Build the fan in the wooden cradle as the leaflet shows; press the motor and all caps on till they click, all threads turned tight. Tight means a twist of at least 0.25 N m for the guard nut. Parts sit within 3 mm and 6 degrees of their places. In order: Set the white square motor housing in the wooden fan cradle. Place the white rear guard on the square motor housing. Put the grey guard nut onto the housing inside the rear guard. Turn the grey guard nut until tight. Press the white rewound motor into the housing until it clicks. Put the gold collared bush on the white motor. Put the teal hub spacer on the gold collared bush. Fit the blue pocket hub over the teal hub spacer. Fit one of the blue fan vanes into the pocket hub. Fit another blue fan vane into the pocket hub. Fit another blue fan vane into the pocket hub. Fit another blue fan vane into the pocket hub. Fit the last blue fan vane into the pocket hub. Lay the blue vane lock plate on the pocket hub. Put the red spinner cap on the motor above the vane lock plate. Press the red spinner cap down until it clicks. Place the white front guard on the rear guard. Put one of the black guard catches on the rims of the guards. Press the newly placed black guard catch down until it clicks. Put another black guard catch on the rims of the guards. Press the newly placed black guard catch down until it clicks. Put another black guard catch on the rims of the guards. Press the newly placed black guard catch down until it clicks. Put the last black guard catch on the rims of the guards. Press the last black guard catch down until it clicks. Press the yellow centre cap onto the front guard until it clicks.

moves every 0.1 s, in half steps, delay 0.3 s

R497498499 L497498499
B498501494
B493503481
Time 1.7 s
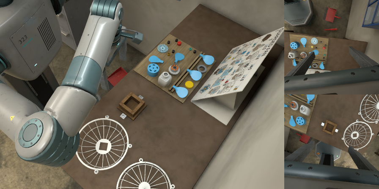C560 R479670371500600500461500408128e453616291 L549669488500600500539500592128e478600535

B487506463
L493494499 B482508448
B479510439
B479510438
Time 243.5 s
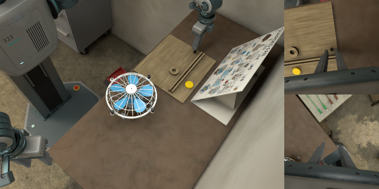C560 R426680293500600500400500490052e349631263 L574725453500600500562500578024e513652513

hold
hold
L498500501
hold
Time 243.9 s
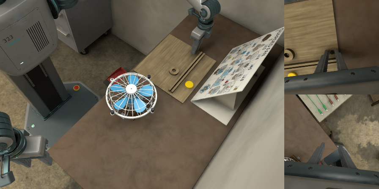C560 R426680293500600500400500490052e349631263 L574733453499600500562501578024e514654512

L498498501499500498476
hold
hold
hold
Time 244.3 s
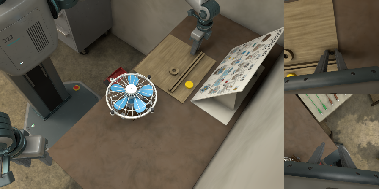C560 R426680293500600500400500490052e349631263 L574734453499600500562501578021e514655512

hold
hold
L498484501e504488493
L493468498
L478444488
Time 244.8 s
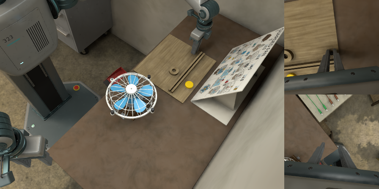C560 R426680293500600500400500490052e349631263 L574734453500600499562501578013e514655513

L455428474
L426426453
L402434437
L385444430
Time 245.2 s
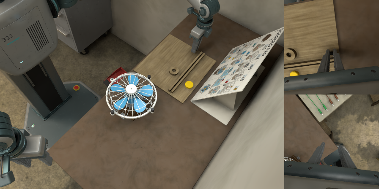C560 R426680294500600500400500490052e349631263 L572729452500600499562501579013e513652513

L378448426501502502500
L375450424e509480481
L375450424e513476473
L375450424
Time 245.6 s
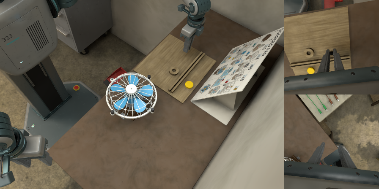C560 R426680293500600500400500490052e349631263 L558719442501600500562500578013e512650515

L375450424
L375452424
L375452422
L375452422501502502500e529464429
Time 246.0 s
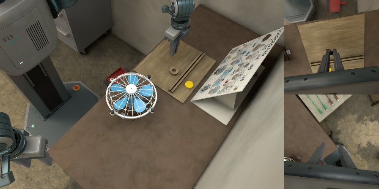C560 R426680293500600500400500490052e349631263 L536710429501600500563500578013e514646511

L375450422e529458421
L375450422e528452410
L375452424
L375452424
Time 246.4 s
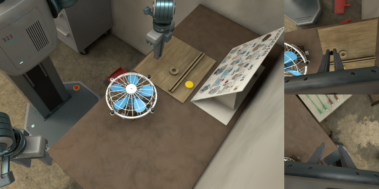C560 R426680293500600500400500490052e349631263 L517703417501600500563500578013e518641502

L375454424
L373460423
L373472423501502502500e509448368
L380496427
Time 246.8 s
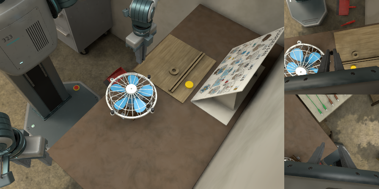C560 R426680293500600500400500490052e349631263 L498695404501600500563499578013e522633486

L396520437
L422534454
L448534472
L471524486
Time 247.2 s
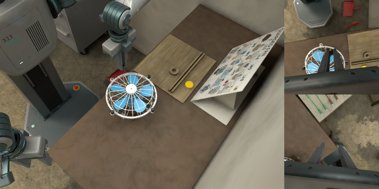C560 R426681293500600500400500490052e349631263 L481693394501600501564499577013e523627470

L484514494
hold
L496502499
hold
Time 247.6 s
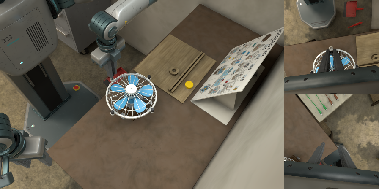C560 R426681293500600500400500490052e349631263 L473698389500600501564500577013e523627456

hold
hold
hold
hold
L499498504
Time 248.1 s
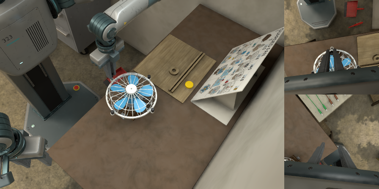C560 R426681293500600500400500490052e349631263 L472699388500600500564500577013e523627456

L501500504
hold
L501500504
hold
L499498502
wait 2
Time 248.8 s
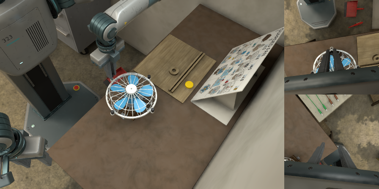C560 R426681293500600500400500490052e349631263 L472699389500600500564500577013e523627456

L495508506498500501500
L490516509
L491524511
L494526508498500499500
L495526506
L497522503
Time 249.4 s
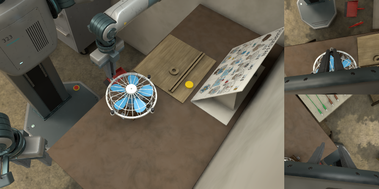C560 R426681293500600500400500490052e349631263 L472700389500600500564500577013e523628457

L499518502
L499516502
hold
hold
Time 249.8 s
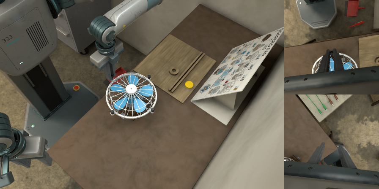C560 R426680293500600500400500490052e349631263 L471704390500600499564501577013e524631456

L499502502
hold
hold
L499500502500500500510
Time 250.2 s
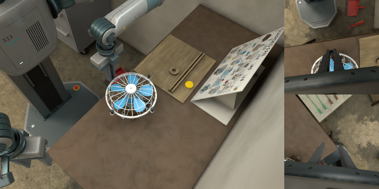C560 R426681293500600500400500490052e349631263 L471706390500600499564501577013e524632456

L499498502500500500508
hold
hold
L498494501
L498488501
